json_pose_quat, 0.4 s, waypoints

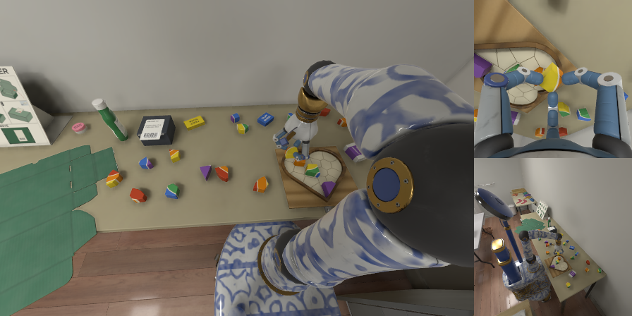R 368 -60 76, 1 1 -100, 98 22 1, 32, tips 0 -25 132, 21 12 132, -20 12 133. Base. Camera 13 146 535, 59 -4 -81, -6 -100 0
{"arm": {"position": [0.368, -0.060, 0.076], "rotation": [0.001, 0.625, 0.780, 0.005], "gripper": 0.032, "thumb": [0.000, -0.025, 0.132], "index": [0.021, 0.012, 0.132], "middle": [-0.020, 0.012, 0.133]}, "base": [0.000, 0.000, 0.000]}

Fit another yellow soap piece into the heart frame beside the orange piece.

{"arm": {"position": [0.335, -0.093, 0.067], "rotation": [0.001, 0.763, 0.646, 0.002], "gripper": 0.017, "thumb": [0.000, -0.016, 0.127], "index": [0.010, 0.005, 0.126], "middle": [-0.009, 0.005, 0.125]}}
